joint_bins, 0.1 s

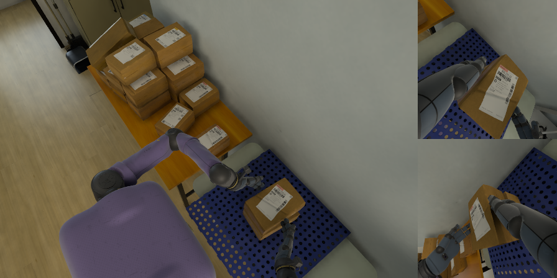R joints 140 71 -139 129 130 -5 82, 508 -172 222, 6 100 1, 77 -4 -63, 14, tips 51 88 63, 26 118 96, 7 118 96. L joints 90 17 -67 111 54 -83 164, 547 -62 221, 22 -89 -40, -53 -46 71, 13, tips 51 -88 64, 26 -117 97, 7 -117 97. Torso joints 199. Camera 232 -241 1198, 27 43 -86, 81 -58 -4

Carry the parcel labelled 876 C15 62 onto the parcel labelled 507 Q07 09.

142 123 123 128 126 125 142 67 128 128 128 128 133 123 128 133 123 131 134 133 134 134 121 129 69 128 128 128 128 123 124 128 123 124 128
